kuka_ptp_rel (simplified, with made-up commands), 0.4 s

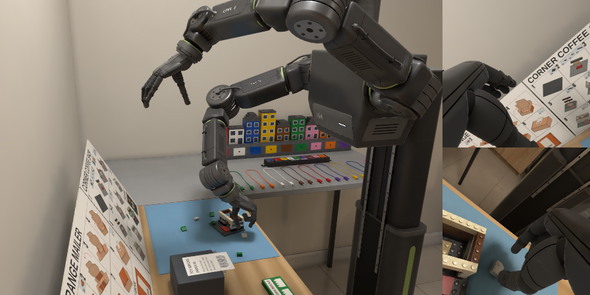R joints 71 27 -116 92 107 -70 -119, 327 -109 843, -1 1 -100, -100 7 1, 14, tips 13 21 105, 13 59 105, 6 36 62, -8 34 55, -18 33 50. L joints 124 12 -110 87 88 -69 76, 568 -22 1250, 0 0 -100, -100 0 0, 81, tips 13 10 103, 18 -89 104, 3 -90 105, -11 -90 102, -24 -88 86. Torso joints 835. Base. Camera 697 897 1412, -27 -92 -29, -96 27 1

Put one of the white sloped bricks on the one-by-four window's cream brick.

R: PTP_REL {A1 -1.90, A2 -0.76, A3 0.17, A4 -2.42, A5 -0.75, A6 0.40, A7 -1.20}
R: GRIP(5.7)
R: SET_thumb({thumb_x 0.1, thumb_y 4.1, thumb_z 0.0})
R: SET_index({index_x 0.1, index_y -4.1, index_z 0.1})
L: PTP_REL {A1 0.03, A2 0.03, A3 0.00, A4 0.09, A5 -0.02, A6 0.00, A7 0.06}
